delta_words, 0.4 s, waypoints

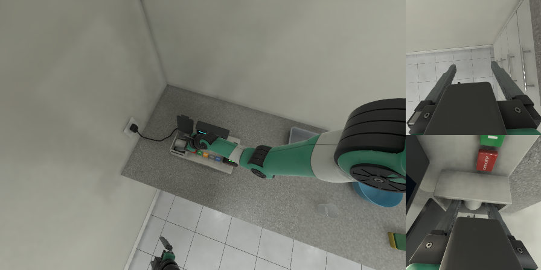R -121 822 274, -60 77 22, -32 2 -95, 55. L -187 814 -203, -45 88 16, 32 0 95, 80. Base. Camera 888, 0 93 36, 100 0 0

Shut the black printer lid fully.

R right 7 up 97 away 19 tipaway 11 ccw 7 tipleft 3 close 54 L right 0
